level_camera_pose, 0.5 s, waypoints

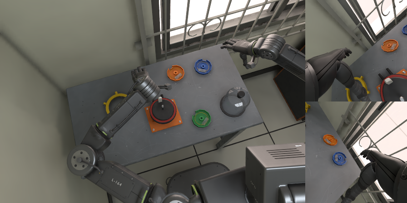R 306 889 545, -2 100 1, -65 -2 76, 81, tips 13 -31 89, 18 110 90, 3 111 91, -11 111 87, -26 105 70. L -75 859 408, 0 100 0, 29 0 -96, 81, tips 12 31 89, 18 -110 90, 3 -111 91, -11 -111 87, -26 -105 69. Base. Camera 1044, -5 93 37, 100 6 0
R576722386498600501435498576081t500500500i500500500m500500500r500500500l500500500 L481715352500600500529500404081t500500500i500500500m500500500r500500500l500500500 B500500500

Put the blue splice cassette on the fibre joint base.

R570720386502600504428498570081m500499501 Lr500499500l500500501 B501499500
